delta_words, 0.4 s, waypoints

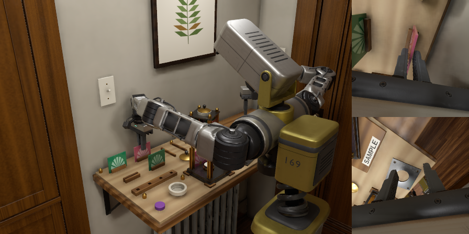R 336 519 1324, 0 100 0, 100 0 0, 48. L -162 628 1221, 0 100 0, -67 0 74, 11. Base. Camera 702, -1 37 93, 100 2 0

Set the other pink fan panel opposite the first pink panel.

L down 5 tipaway 0 open 1 B500500500
